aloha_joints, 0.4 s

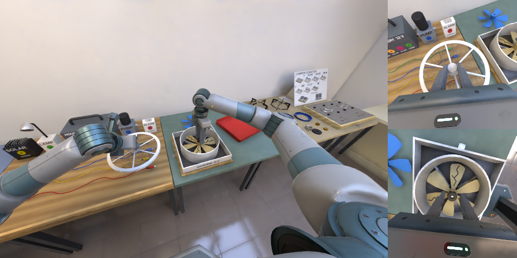R joints 70 38 -67 97 -105 101 141, 632 -230 76, 0 0 -100, -100 -6 0, 46. L joints 63 35 -62 130 -138 98 64, 612 113 156, 60 -14 -78, -23 -97 0, 31. Torso joints 696. Camera 137 -27 610, 72 -24 -65, -32 -95 0
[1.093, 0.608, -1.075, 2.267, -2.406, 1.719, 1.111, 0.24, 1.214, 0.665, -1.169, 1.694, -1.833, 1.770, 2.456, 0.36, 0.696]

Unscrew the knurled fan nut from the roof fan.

[1.092, 0.608, -1.075, 2.268, -2.406, 1.719, 1.111, 0.16, 1.213, 0.664, -1.168, 1.692, -1.833, 1.770, 2.455, 0.05, 0.696]
